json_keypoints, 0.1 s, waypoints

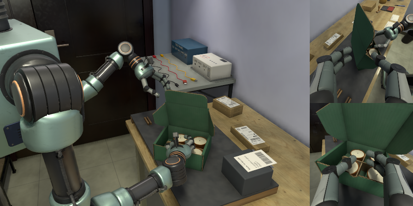R 553 -102 159, 75 63 -22, 66 -72 21, 23, tips 0 -21 145, 12 19 147, -12 19 147. L 592 59 310, 20 -77 -60, -98 -18 -9, 46, tips 0 32 146, 12 -31 147, -12 -31 147. Base. Camera -39 -684 772, 55 69 -47, 77 -64 -3
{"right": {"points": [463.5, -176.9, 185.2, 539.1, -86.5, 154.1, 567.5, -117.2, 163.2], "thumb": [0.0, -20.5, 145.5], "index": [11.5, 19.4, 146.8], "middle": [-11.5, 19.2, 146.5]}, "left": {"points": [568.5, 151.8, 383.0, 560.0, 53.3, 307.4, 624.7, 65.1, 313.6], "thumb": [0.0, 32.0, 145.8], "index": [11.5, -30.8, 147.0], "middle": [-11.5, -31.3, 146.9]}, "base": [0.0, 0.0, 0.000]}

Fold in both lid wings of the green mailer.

{"right": {"points": [457.9, -185.0, 211.2, 513.9, -94.4, 151.8, 548.6, -115.4, 168.8], "thumb": [0.0, -20.2, 145.7], "index": [11.5, 20.2, 146.8], "middle": [-11.5, 20.4, 147.0]}, "left": {"points": [513.9, 164.8, 351.5, 516.3, 61.5, 285.4, 566.0, 73.1, 288.7], "thumb": [0.0, 24.9, 145.7], "index": [11.5, -23.6, 146.9], "middle": [-11.5, -24.1, 146.8]}, "base": [-0.1, 0.1, 0.000]}
